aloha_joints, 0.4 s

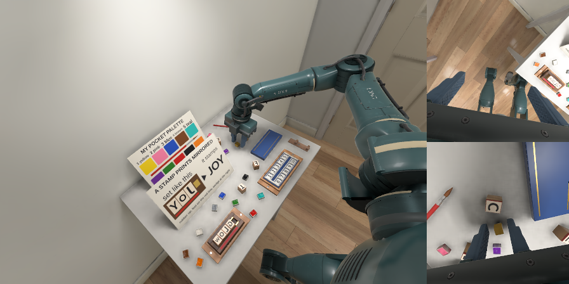R joints 95 88 -107 104 -90 75 -48, 374 -461 23, 4 7 -100, -90 44 -1, 33. L joints 118 39 -93 108 -65 97 -110, 394 134 252, 0 0 -100, 0 -100 0, 110. Torso joints 322. Base. Camera 291 24 623, 23 -59 -77, -96 -26 -8
[2.052, 0.673, -1.619, 1.878, -1.134, 1.696, -1.918, 1.00, 1.659, 1.540, -1.872, 1.820, -1.567, 1.308, -0.839, 0.30, 0.322, 0.000, 0.000, 0.000]

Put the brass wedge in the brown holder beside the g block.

[2.052, 0.673, -1.619, 1.878, -1.134, 1.696, -1.918, 1.00, 1.659, 1.540, -1.872, 1.820, -1.567, 1.308, -0.839, 0.00, 0.322, 0.000, 0.000, 0.000]
